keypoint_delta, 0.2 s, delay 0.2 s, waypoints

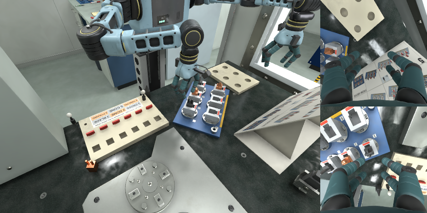R 91 405 487, 1 100 0, -72 1 -70, 35, tips 19 -26 131, 19 26 131, -19 25 131, -19 -25 131. L 478 348 596, 0 100 0, 99 0 -11, 60, tips 19 38 131, 19 -38 131, -19 -38 131, -19 38 131. Base. Camera 548, -2 71 70, 100 2 0

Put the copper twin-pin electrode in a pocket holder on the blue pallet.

R377501413503500486492499516t500500500i500501500m500500500r500500500 L500500501506500499497501498t500500500i500500500m500500500r500500500 B500500500
